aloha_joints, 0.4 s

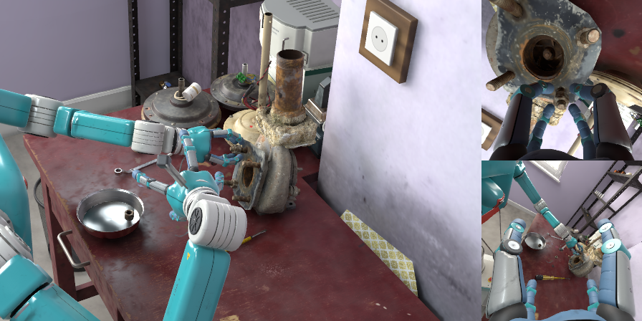R joints 32 54 22 117 -57 85 -102, 372 -268 377, 16 94 -29, 96 -23 -19, 126, tips 0 -73 123, 72 0 123, 0 72 123, -72 0 123. L joints 53 21 -48 84 -6 -51 49, 674 56 124, 93 -22 -30, -23 27 -93, 36, tips 0 25 123, 24 0 123, 0 -24 123, -24 0 123. Torso joints 369. Camera -98 -1242 1227, 41 68 -60, 87 -49 5
[0.925, 0.375, -0.836, 1.473, -0.112, -0.891, 0.847, 0.28, 0.000, 0.025, 0.123, 0.024, 0.000, 0.123, 0.000, -0.024, 0.123, -0.024, 0.000, 0.123, 0.562, 0.950, 0.388, 2.035, -0.990, 1.486, -1.778, 1.00, 0.000, -0.073, 0.123, 0.072, 0.000, 0.123, 0.000, 0.072, 0.123, -0.072, 0.000, 0.123, 0.369]

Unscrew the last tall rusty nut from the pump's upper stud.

[1.137, 0.517, -1.182, 1.482, -0.063, -0.915, 0.332, 0.29, 0.000, 0.025, 0.123, 0.025, 0.000, 0.123, 0.000, -0.024, 0.123, -0.025, 0.000, 0.123, 0.560, 0.949, 0.389, 2.035, -0.991, 1.487, -1.780, 1.00, 0.000, -0.073, 0.123, 0.072, 0.000, 0.123, 0.000, 0.072, 0.123, -0.072, 0.000, 0.123, 0.370]
